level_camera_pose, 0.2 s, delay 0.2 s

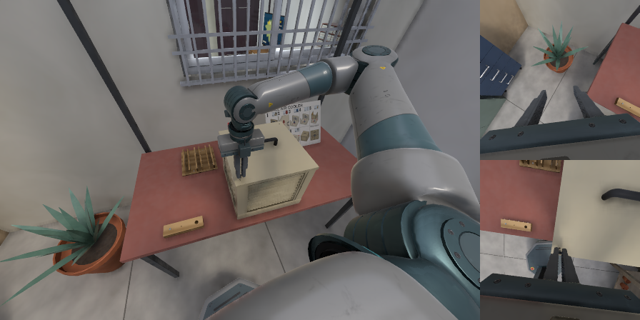R 3 443 362, 0 100 0, 96 0 28, 8. L -619 403 52, -33 91 26, 61 0 80, 69. Base. Camera 777, 0 72 69, 100 0 0
R501611340500600500596500528008 L345601263467591526561500580069 B500500500

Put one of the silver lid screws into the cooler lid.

R500614341500600500596500528000
